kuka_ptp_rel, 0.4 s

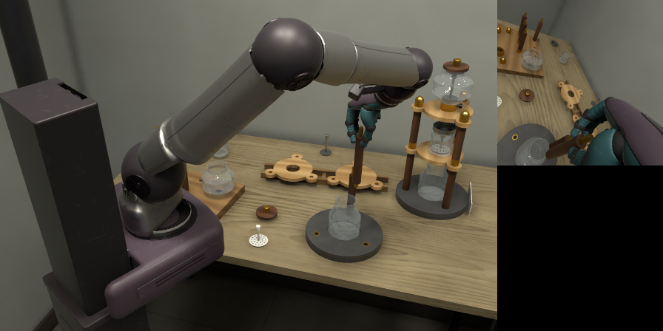R joints 64 46 58 85 0 65 -88, 528 -117 294, 1 2 -100, 32 95 2, 12, tips 15 32 124, 23 58 125, 6 60 125, -10 44 56, -22 42 51. Torso joints 672. Base. Camera -327 -701 848, 56 64 -52, 74 -68 -3

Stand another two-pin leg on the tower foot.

PTP_REL {A1 1.41, A2 7.26, A3 -4.07, A4 0.84, A5 -2.91, A6 -5.09, A7 -5.32}
GRIP(0.0)
